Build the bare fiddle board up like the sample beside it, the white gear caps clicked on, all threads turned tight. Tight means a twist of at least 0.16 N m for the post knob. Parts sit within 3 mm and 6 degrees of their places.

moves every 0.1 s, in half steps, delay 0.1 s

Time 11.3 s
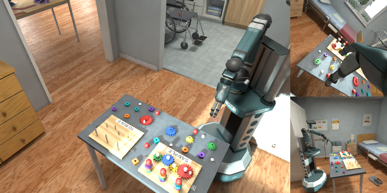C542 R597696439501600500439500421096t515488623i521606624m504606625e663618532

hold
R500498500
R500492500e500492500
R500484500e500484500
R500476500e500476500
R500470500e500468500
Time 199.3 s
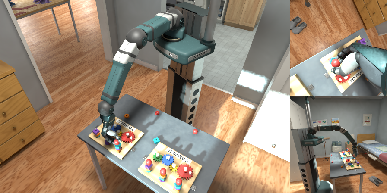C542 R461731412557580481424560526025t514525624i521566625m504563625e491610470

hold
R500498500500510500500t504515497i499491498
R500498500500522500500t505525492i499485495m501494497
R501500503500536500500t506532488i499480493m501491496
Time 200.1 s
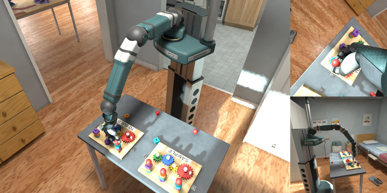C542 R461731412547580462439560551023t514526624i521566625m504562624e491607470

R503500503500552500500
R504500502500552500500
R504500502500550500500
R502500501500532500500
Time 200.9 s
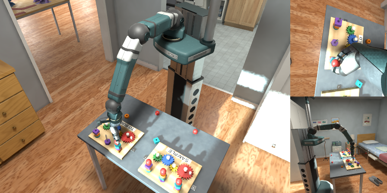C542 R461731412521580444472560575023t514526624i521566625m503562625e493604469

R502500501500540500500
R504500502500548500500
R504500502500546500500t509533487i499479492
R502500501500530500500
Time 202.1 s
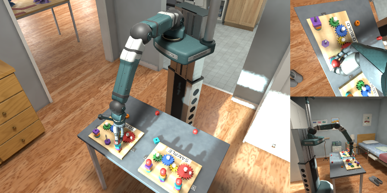C542 R462731412486580441518560578021t511527624i523565625m503562625e496603467

hold
hold
Rt516532487
R497500501500500500500t513525492i499483494m501493497
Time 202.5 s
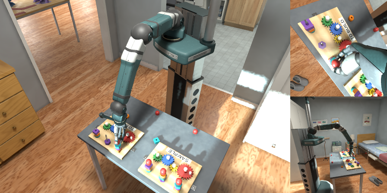C542 R462731412479580444528560575021t510527624i521566625m503562625e497603467

R497498501500498500500t505509498i500494498m500498499
R497498503500494500500t500499500i500501500m500501500
R497496503500484500500t500497500i500503500m500503500
R497492503500476500500t500495500i499505500m500505500
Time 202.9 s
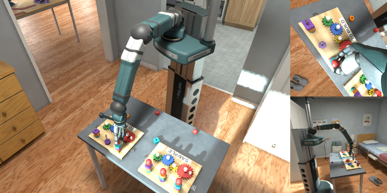C542 R462731412480580443527560575024t510526624i521567625m503563625e497603467

R497478501500482500500t503486500i500515500m500517500
R499466502500492500500t504487500m501517499
R503454503500496500500t504492501i500507500m501513500
R507448509500492500500t503498500m501503500
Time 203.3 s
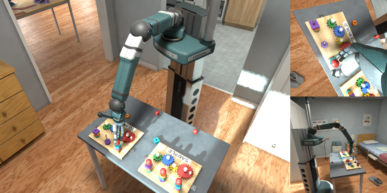C542 R462727412486580441518560578049t512515624i521580626m503578625e497599468

R519460526497480503500
R534482547493464506500t501501500
R549508567490438509500
R557524579489418515500
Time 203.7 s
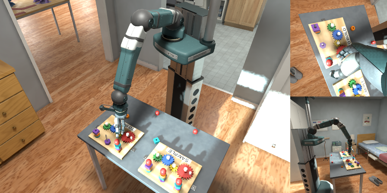C542 R466719418494578438506563578052t515513624i521581626m504581625e498588471

R559532585489404519500
R558532582491396526500
R555528574492394529500
R555526570495396533500
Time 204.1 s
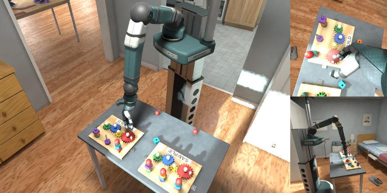C542 R479725435526574438450565557052t515513624i521581626m504581625e497583474

R555524565497396538500
R553522563499398541500
R554522561503398543500
R558522558504400545500
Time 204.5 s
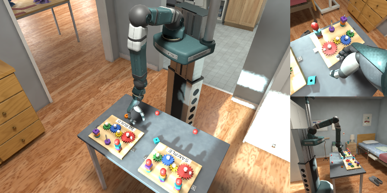C542 R491730450543583463411546501052t515513624i521581626m504581625e495586473

R561524559505400548500
R565524561507402549500
R568526564508402552500
R571526568507404553500
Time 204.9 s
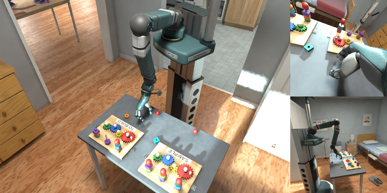C542 R502735464527596494422518439052t515513624i521581626m504581625e497595469

R573528573506410551500
R571528572506420546500
R555522559503442532500
R534514537500466520500
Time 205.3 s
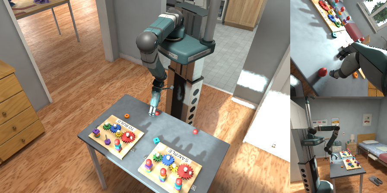C542 R515741480490599504472501404052t515513624i521581626m504581625e504614462

R517508516500484509500
R507504505
hold
hold
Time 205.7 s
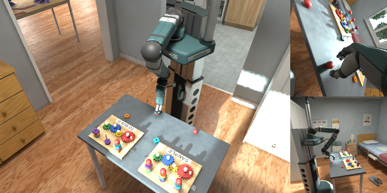C542 R519743485480598502488500401052t515513624i521581626m504581625e508622461

hold
hold
hold
R501500498
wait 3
R500512500500500500500t500505500i500495500m500495500
R500524500
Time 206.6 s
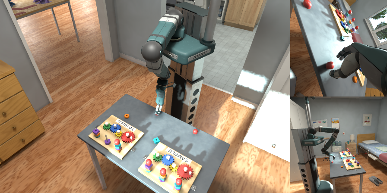C542 R519743485480598502488500401052t515513624i521581626m504581625e509622460

R501530498i500495500
R500528500t500504500i500495500m500496500
R500522500t500504500i500494500m500496500
R500514500t500504500i500494500m500496500
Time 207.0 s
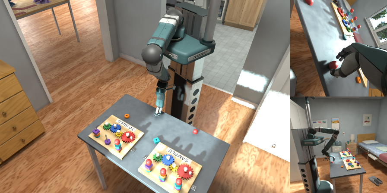C542 R519749484480598502488500401041t515518624i521575626m504575625e509627461

R500506500t500504500i500494500m500496500
R500502500t500504500i500494500m500496500
Rt500504500i500494500m500496500
Rt500504500i500494500m500496501
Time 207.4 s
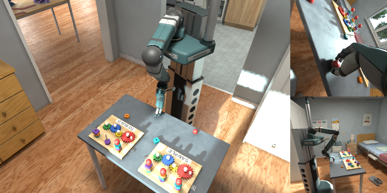C542 R519751484480598502488500401031t515523624i521567626m504570625e509629461

Rt500502500m500496501
Rt500499500i500499499m500495500
Rm500494499
R500498500m500494500
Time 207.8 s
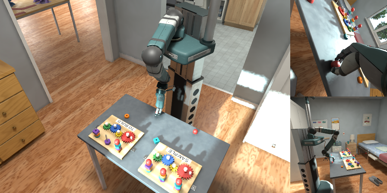C542 R519751484480598502488500401026t515524625i521564626m504565626e509629461

R500488500t500501500m500495500
R496474498t500505499m500500499
R482462490500506500500t500509498i500497499m500500498
R462458481500512500500t501513497i500495498m500498498
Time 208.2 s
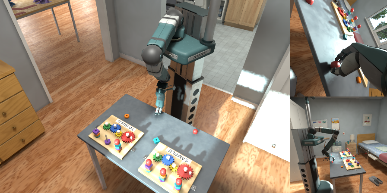C542 R519748484480598503488500401025t515522625i521564625m504561626e509626461

R437464468500518500500i500494499
R418470458500522500500t500507499i500496499
R408474451500522500500
R403476451500520500500
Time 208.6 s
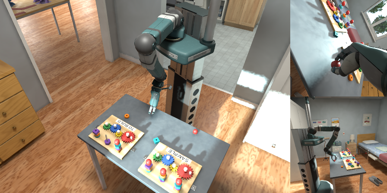C542 R508741478481598505476500403022t515525624i521564625m504563625e499612465

R402476451499520502500
R402476451500518500500
R403478451500514500500
R402478451500512500500
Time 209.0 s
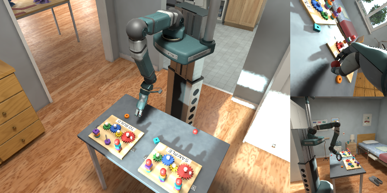C542 R488736467482598507463500407023t515525624i521563625m504562625e491598472

R402478451499512502500
R403476451499510502500t500508498i500495499
R403476451500510500500i500496499
R403476451500510500500
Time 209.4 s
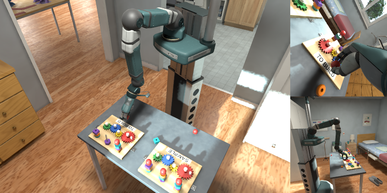C542 R468731456482598509455500411023t515525624i521563625m504562625e486591479

R402478451500508500500
R402478451499506502500t501509499i499495499
R403476451499506502500t501510498
R407478453500506500500i499494498m501496498
